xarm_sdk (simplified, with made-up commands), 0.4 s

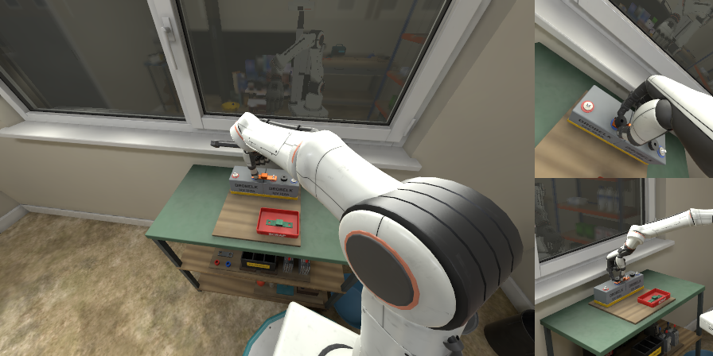R 516 478 143, -1 0 -100, 96 30 0, 9, tips 12 45 177, 29 87 178, 10 64 99, -14 58 88, -31 58 79. Camera 16 192 644, 66 30 -69, 41 -91 0
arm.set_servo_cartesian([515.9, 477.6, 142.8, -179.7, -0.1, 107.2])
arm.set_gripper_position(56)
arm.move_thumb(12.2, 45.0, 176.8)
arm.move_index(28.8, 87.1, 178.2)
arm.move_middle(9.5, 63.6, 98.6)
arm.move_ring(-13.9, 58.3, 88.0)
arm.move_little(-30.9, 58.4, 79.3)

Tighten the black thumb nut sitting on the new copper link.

arm.set_servo_cartesian([515.7, 477.4, 142.7, -179.7, -0.1, 107.2])
arm.set_gripper_position(54)
arm.move_thumb(20.8, 42.5, 176.1)
arm.move_index(22.4, 89.6, 177.2)
arm.move_middle(9.5, 63.5, 98.6)
arm.move_ring(-13.9, 58.3, 87.8)
arm.move_little(-30.2, 58.5, 78.5)
